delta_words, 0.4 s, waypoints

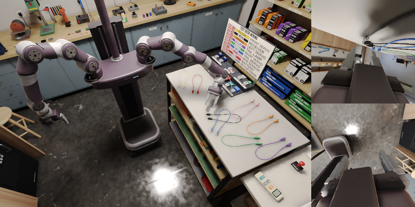R -687 857 550, 0 100 0, -93 0 -38, 94. L 304 919 710, -41 56 -72, 88 2 -48, 46. Base. Camera 978, -6 78 63, 100 8 0

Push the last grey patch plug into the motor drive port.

R left 1 tipaway 0 L down 14 tipaway 0 B500500499
